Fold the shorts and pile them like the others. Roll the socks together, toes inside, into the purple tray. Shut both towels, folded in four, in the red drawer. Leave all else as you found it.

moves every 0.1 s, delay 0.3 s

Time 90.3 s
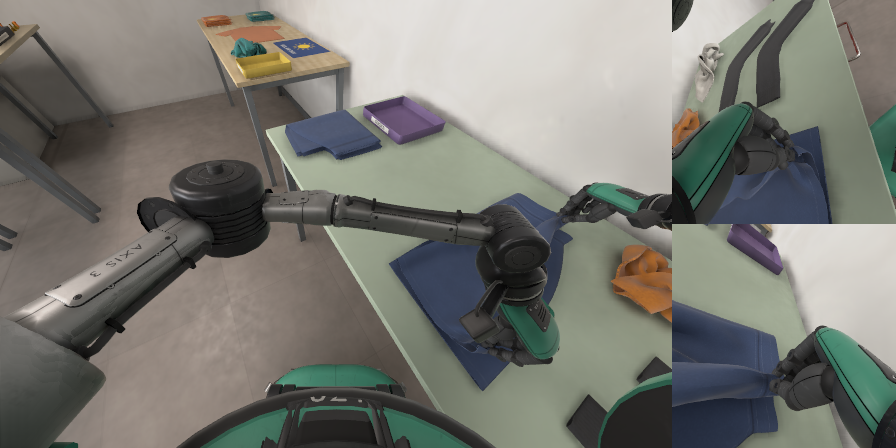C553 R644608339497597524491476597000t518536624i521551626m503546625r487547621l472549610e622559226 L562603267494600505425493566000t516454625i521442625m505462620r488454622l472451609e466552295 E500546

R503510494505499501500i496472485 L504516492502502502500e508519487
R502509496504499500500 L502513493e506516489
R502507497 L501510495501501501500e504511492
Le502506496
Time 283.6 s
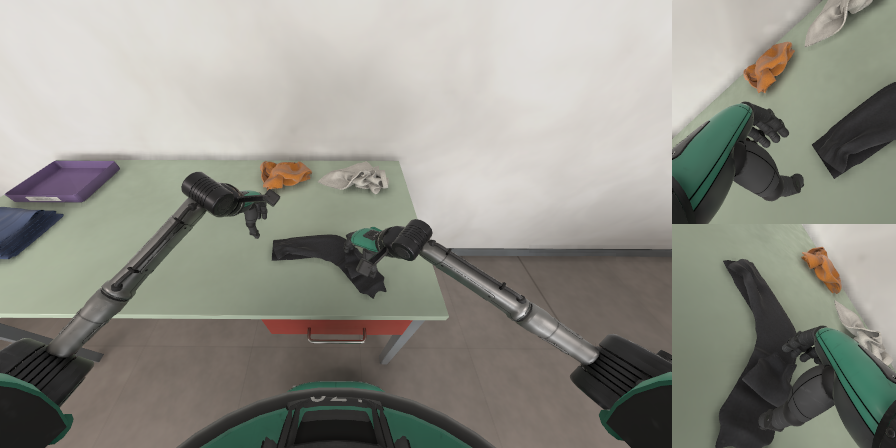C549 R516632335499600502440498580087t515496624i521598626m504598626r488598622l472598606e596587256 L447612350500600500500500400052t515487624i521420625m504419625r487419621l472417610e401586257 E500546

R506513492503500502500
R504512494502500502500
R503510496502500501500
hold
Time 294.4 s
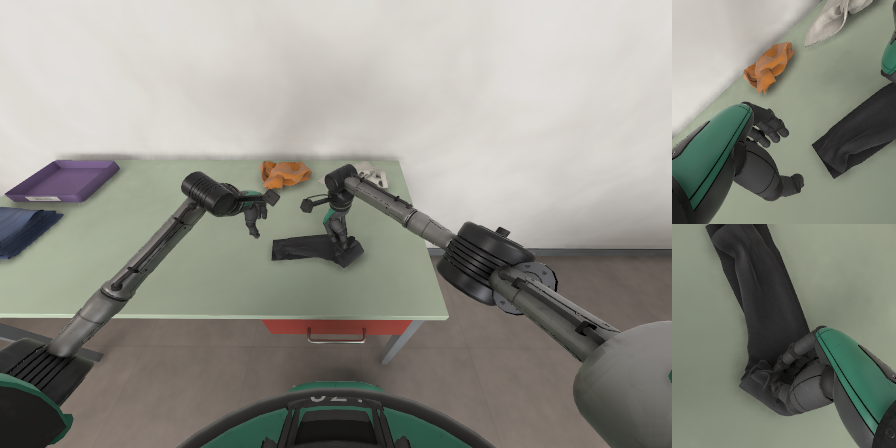C549 R504636350534583455450556566018t516531624i522564627m504565626r486570623l472584610e554571293 L447612350500600500500500400052t515487624i521420625m504419625r487419621l472417610e401586257 E500546

R499499499510500508500
R499500500508500506500i500499500
R499501500506500505500
R498501501505500504500
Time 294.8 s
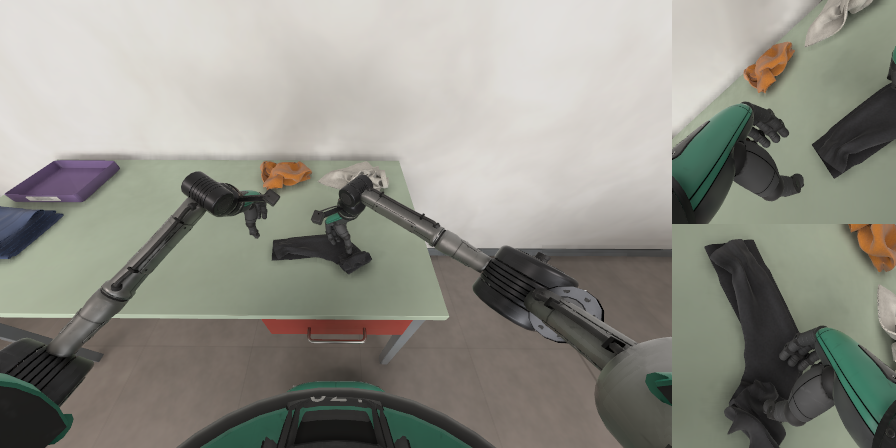C549 R504636351522593471444536575056t515511624i521582626m504581625r487582622l472584610e568578287 L447612350500600500500500400052t515487624i521420625m504419625r487419621l472417610e401586257 E500546

R498501501504500504500
R499500501504500503500
R499501500504500503500
R499501500503500503500
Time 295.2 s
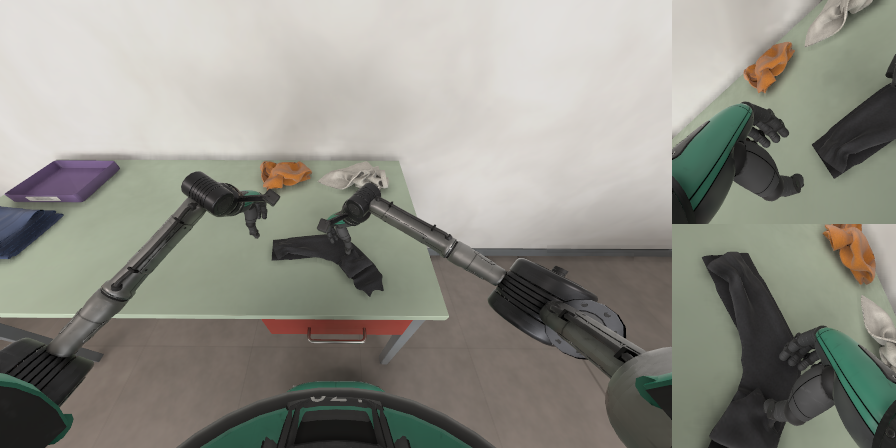C549 R503636351514597482442523578055t515511624i521582626m504582625r487582621l472584610e573580283 L447612350500600500500500400052t515487624i521420625m504419625r487419621l472417610e401586257 E500546

R499501501503500502500
R498500502503500502500
R498501501503500502500
R498501501502500502500
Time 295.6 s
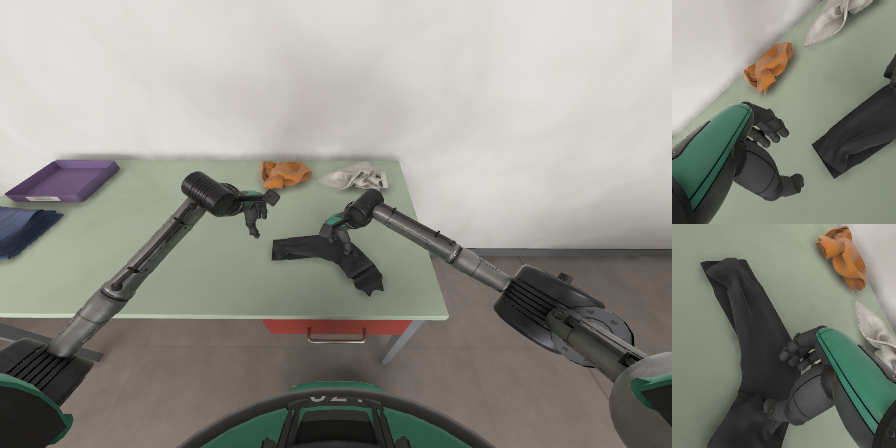C549 R502637352509599488441515579055t515511624i521582626m504582625r487582621l472584610e575582281 L447612350500600500500500400052t515487624i521420625m504419625r487419621l472417610e401586257 E500546

R498501501502500502500
R499501501502500502500
R499501501502500501500
R499500501502500501500
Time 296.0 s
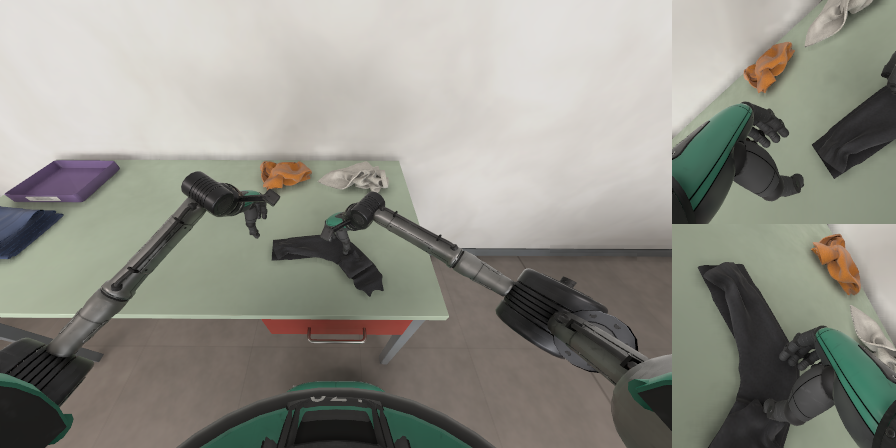C549 R501637353506600492440510580055t515511624i521582626m504582625r487582621l472584610e576582280 L447612350500600500500500400052t515487624i521420625m504419625r487419621l472417610e401586257 E500546

R498500501
hold
hold
R501499499t500501500l501501499
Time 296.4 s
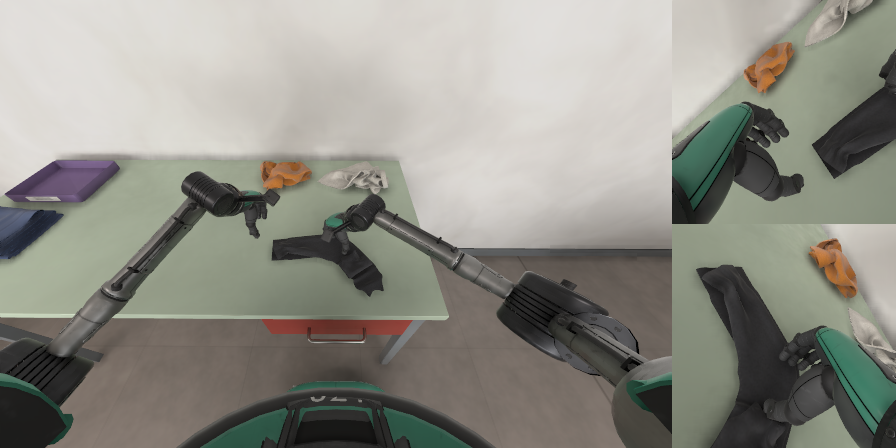C549 R500638353504600495440507580055t515511624i521582626m504582625r487582621l472584610e576583279 L447612350500600500500500400052t515487624i521420625m504419625r487419621l472417610e401586257 E500546

R503494497502500501500t500505500i500495500m500495500r500495500l501496499
R505488495504500503500
R509482491505500504500t500505500i500495500m500495500r500495500l500495500
R512481487506500505500t500504500i500495500m500495500r500495500l500495500
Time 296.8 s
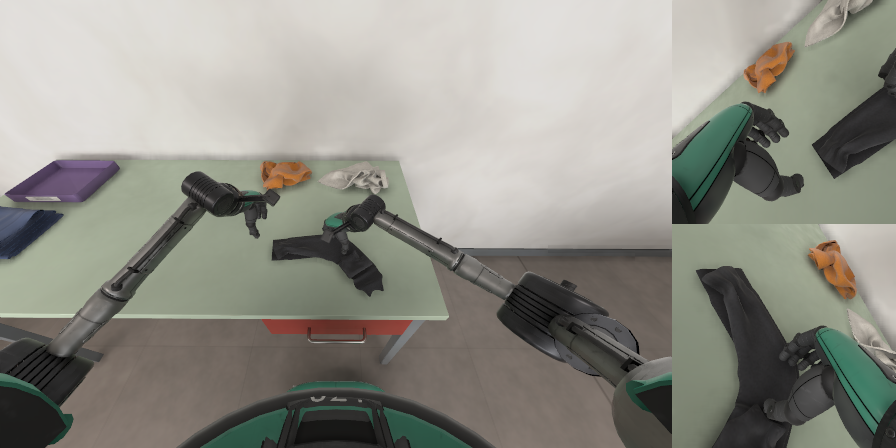C549 R500638353503600495440506580055t515512624i521582626m504582625r487582621l472584610e576583279 L447612350500600500500500400052t515487624i521420625m504419625r487419621l472417610e401586257 E500546

R515486483505500504500t500504500m500496500
R516493481m500499500
R517497479501500501500t501515497i500492498m500497499
R517498478t500501500i500499500m500499500e524494484
